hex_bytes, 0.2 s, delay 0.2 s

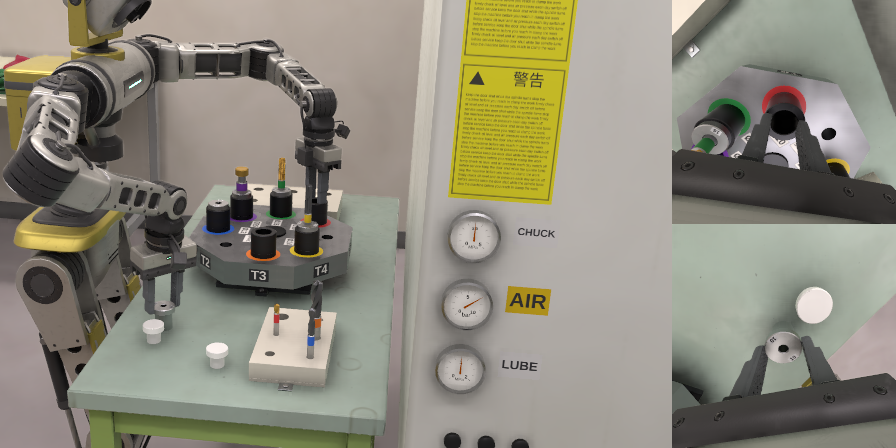R -289 716 1421, -6 100 7, -75 0 -66, 43. L -15 618 1784, 0 100 0, 60 0 -80, 31. Base. Camera 767, 2 36 93, 100 -5 0

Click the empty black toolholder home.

800800800800800800B367FE8028697F27F17FFB86800800800
